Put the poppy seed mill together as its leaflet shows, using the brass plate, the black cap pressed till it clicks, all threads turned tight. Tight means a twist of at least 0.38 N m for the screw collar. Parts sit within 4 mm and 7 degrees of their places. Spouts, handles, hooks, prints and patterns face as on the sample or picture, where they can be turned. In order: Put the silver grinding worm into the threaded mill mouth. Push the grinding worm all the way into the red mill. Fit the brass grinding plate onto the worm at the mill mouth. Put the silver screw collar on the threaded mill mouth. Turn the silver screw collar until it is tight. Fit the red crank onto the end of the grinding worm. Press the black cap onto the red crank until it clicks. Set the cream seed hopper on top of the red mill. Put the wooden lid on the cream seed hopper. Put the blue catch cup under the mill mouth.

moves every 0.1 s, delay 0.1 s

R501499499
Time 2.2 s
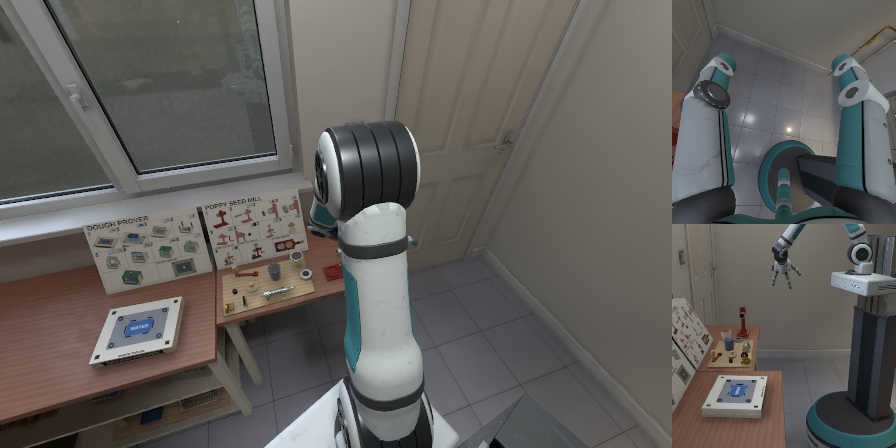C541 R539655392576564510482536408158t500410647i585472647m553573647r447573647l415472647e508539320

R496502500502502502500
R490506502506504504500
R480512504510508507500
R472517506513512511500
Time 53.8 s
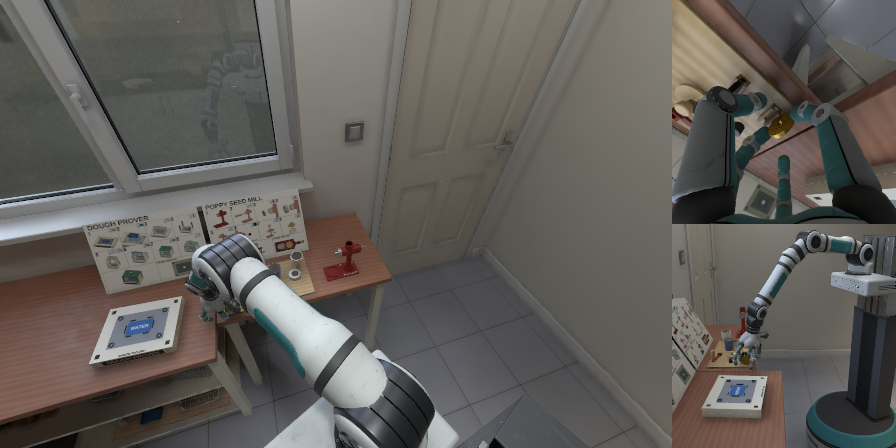C541 R394736399497597524401500486092t500455647i524493648m534547646r465548646l476493648e451602338

R502482500500501501500
R509473504499506502500
R520470509498515502500
R534475516497527503500
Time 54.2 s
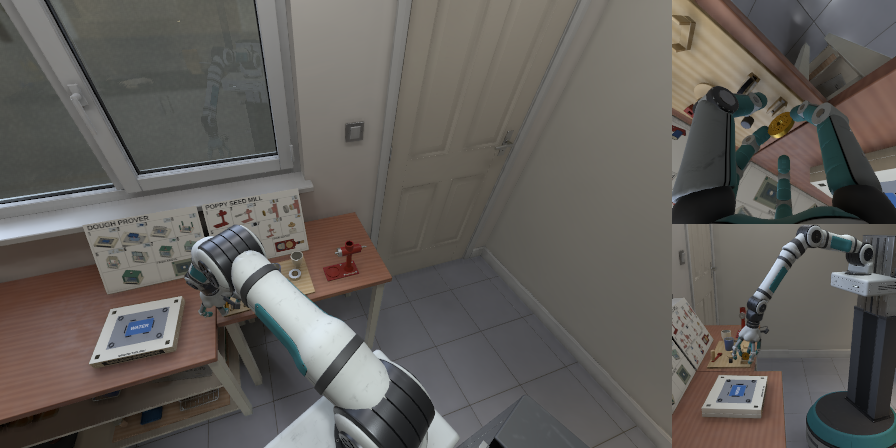C541 R397728400497597523400498493092t500455647i524493648m534547646r465548646l476492648e453596338

R546484522497537505500
R552487525497542506500
R553487525497543506500
R553487525498543505500
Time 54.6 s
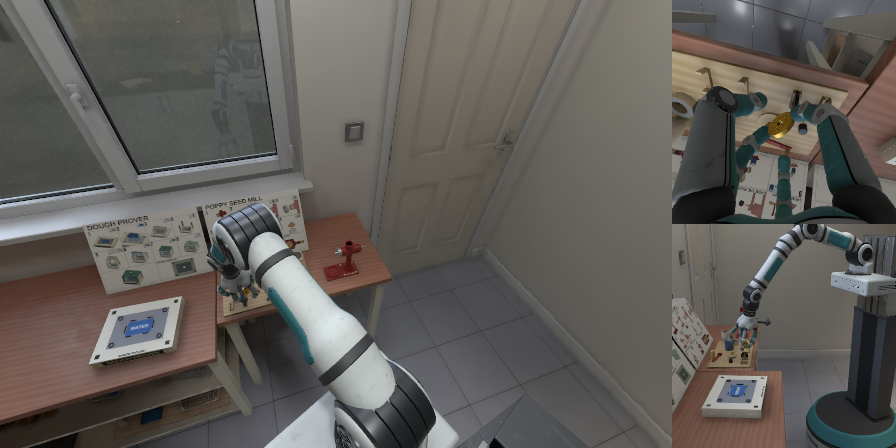C541 R416721409501598519412492547092t500455647i524493648m534547646r465548646l476492648e461587343

R553487524499544505500
R552486525499544505500
R553487524499543506500
R552487525500543506500
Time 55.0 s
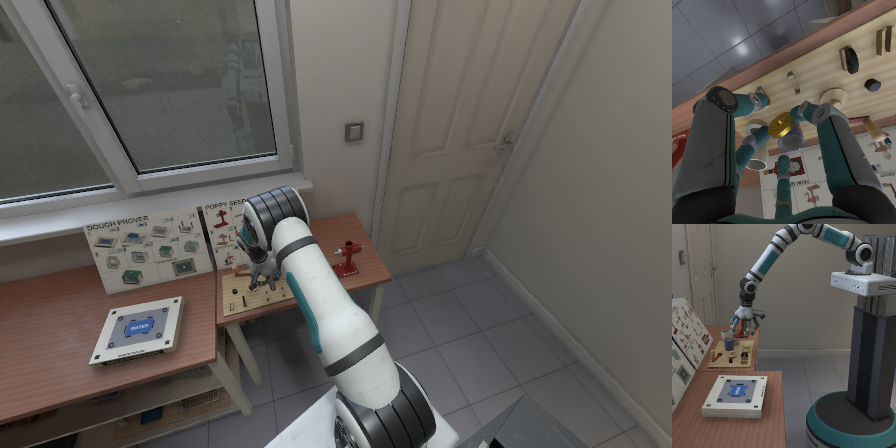C541 R441715421504599514468487594092t500455647i524493648m534547646r465548646l476492648e476580350

R552488524501543505500
R552487524501544505500
R552487523501544506500
R552487524502543506500
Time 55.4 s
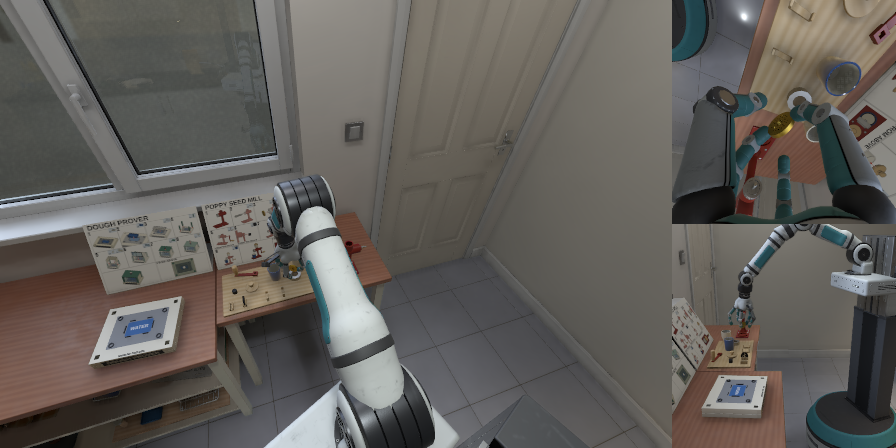C541 R461711430504599513526486596092t500455647i524493648m534547646r465548646l476492648e485578354

R552488524503543506500
R550492523503542506500
R547498521502540506500
R539508517501535505500
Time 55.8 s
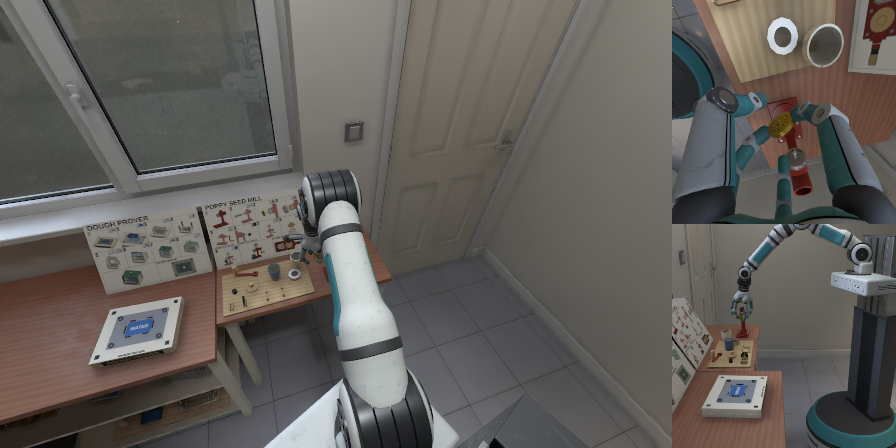C541 R482707441503599514579489561092t500455647i524493648m534547646r465548646l476492648e497577357

R531515513500528504500
R522513509500517502500
R517506506500508501500
R509501502
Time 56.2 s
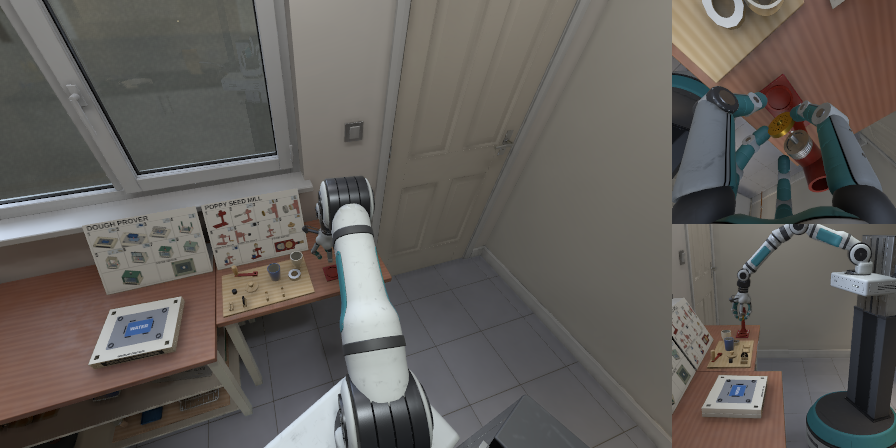C541 R495712446503599512596494528092t500455647i524493648m534547646r465548646l476492648e505584362

hold
hold
hold
hold
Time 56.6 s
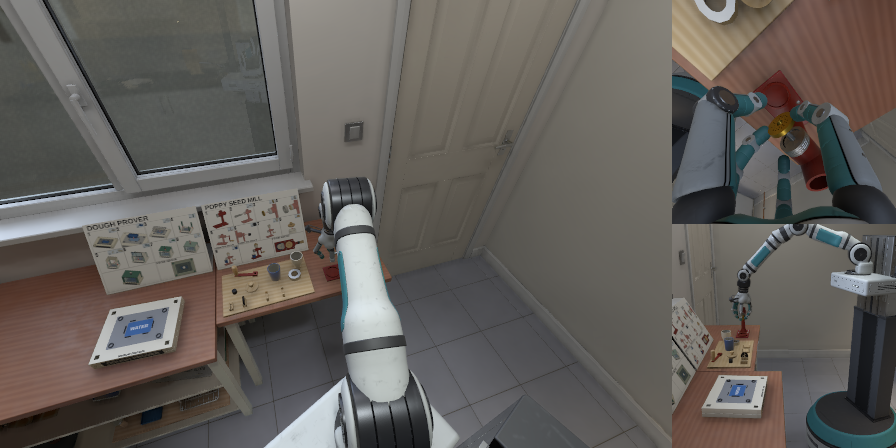C541 R496713447503599512596494528092t500455647i524493648m534547646r465548646l476492648e505584362

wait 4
R499499498
hold
hold
hold
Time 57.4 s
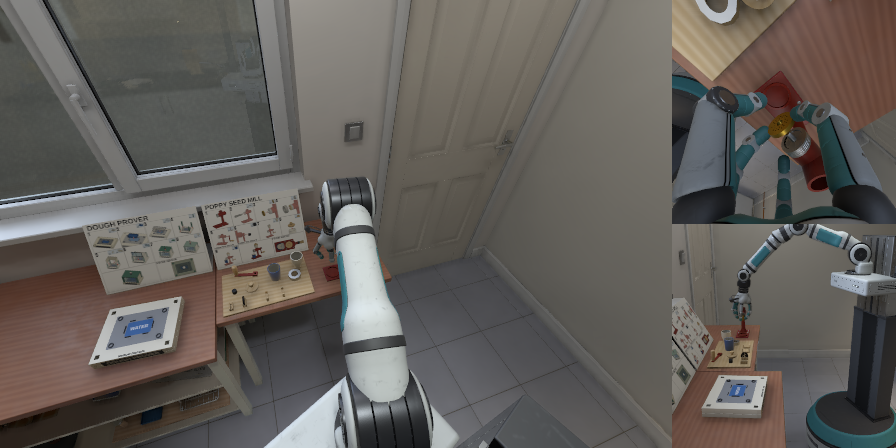C541 R496713446503599512596494528092t500455647i524493648m534547646r465548646l476492648e505584362

R505497500500498500500
R509496501500497500500
R510497501500498500500
R509498501
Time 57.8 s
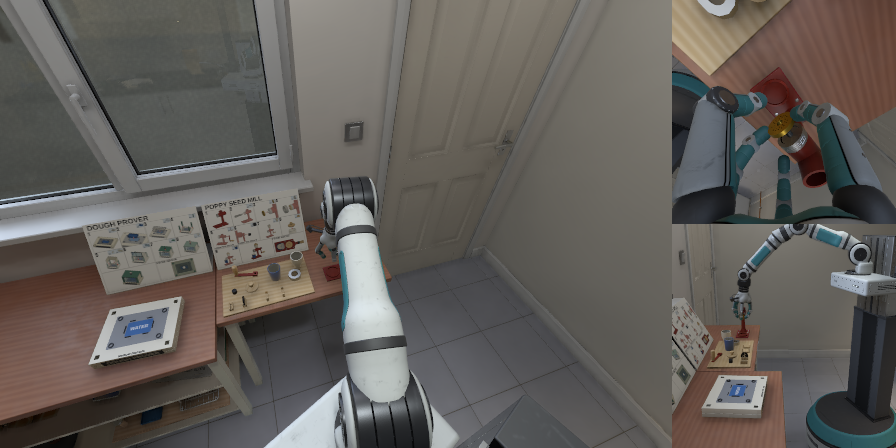C541 R498712447502599512595494531092t500455647i524493648m534547646r465548646l476492648e506583362

R509499501
R508499501
hold
R501499499
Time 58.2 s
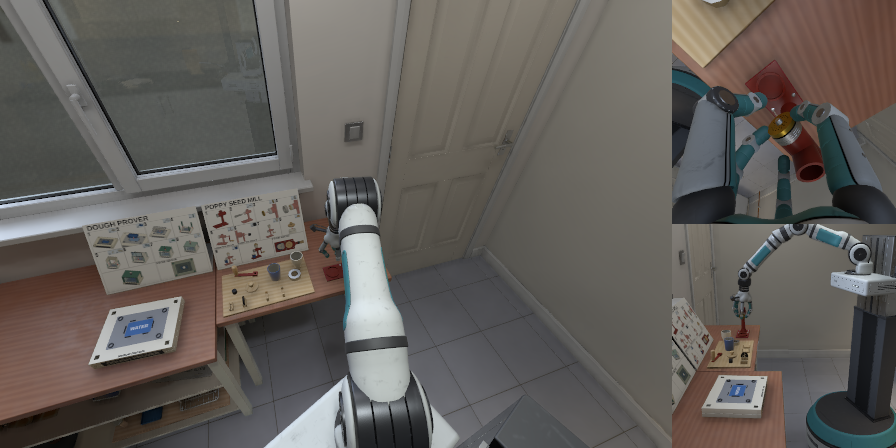C541 R502712448502599512595494531092t500455647i524493648m534547646r465548646l476492648e508584363

hold
hold
Ri508497499m505507500r495507500l492497499
hold
hold
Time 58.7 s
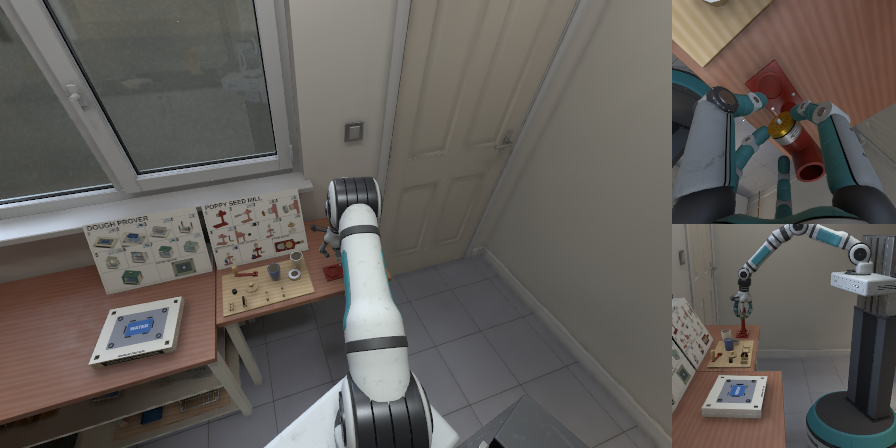C541 R502712448503599512595494531100t500455647i528491647m538552646r462552647l473490647e508584363

Ri510497500l490497500
Ri506498500l494499500
Ri503499500l497500500
hold
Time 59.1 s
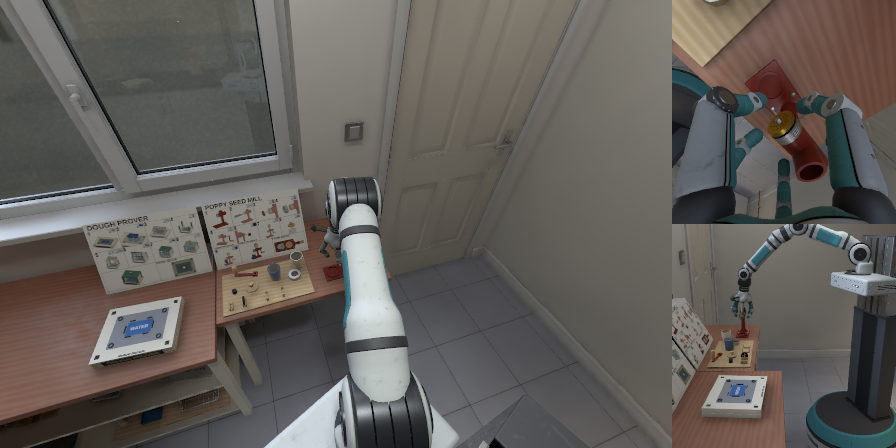C541 R502712448503599512595494531103t500455647i535489647m539554646r460554646l465488647e508584363

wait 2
R499491498
R496484495500499500500
R486481490500494500500
R476484484499488500500
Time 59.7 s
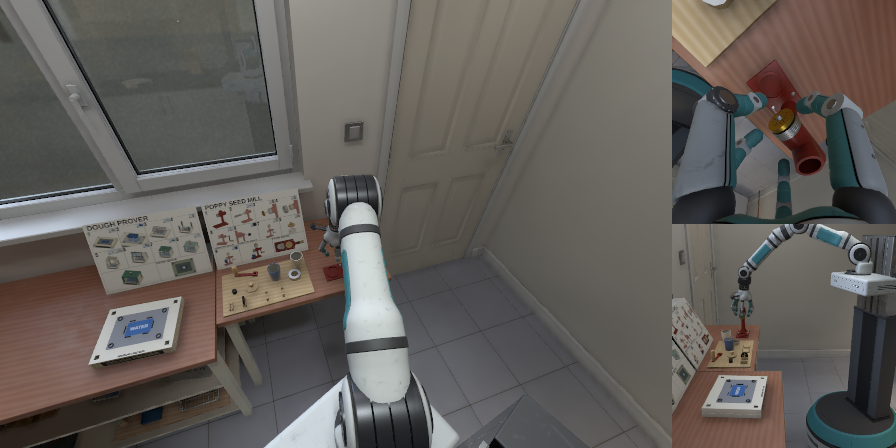C541 R501709447502599512595494532103t500455647i535489647m539554646r460554646l465489647e508581361

R464490478498480499500
R454498472497473498500
R450508470496468498500
R452517471495466499500
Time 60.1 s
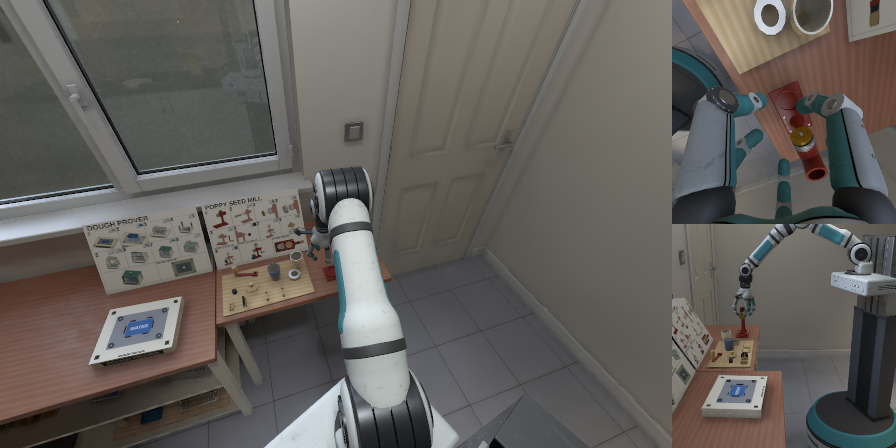C541 R483706437501600509578494562103t500455647i535489647m539554646r460554646l465489647e498575357

R460530475495467499500
R468539481496468499500
R478540486497473499500
R486534491498479500500
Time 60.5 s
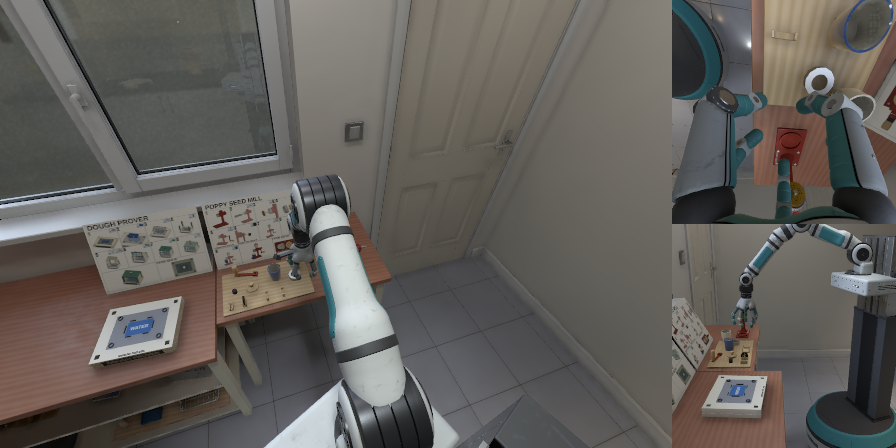C541 R468717428500600503544497590103t500455647i535489647m539554646r460554646l465489647e491582358

R491525494499486500500
R494517496499491500500
R497508497499495500500
hold
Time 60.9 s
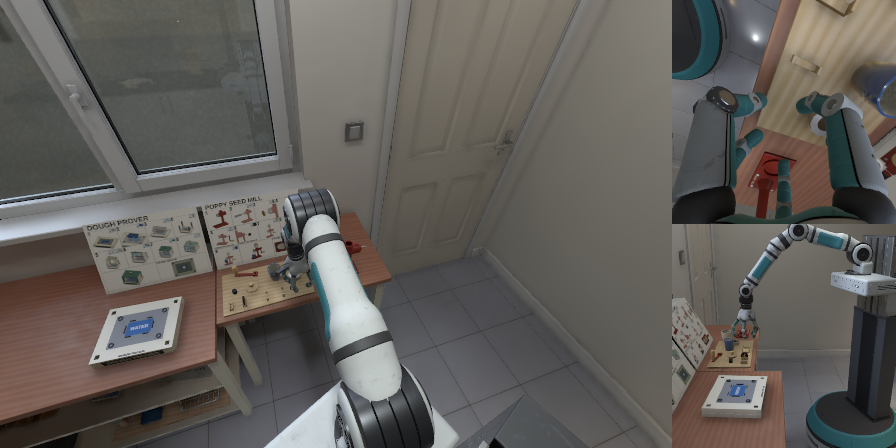C541 R463729425501600500521499598103t500455647i535489647m539554646r460554646l465489647e487591360

hold
hold
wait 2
R500507501
R499514502
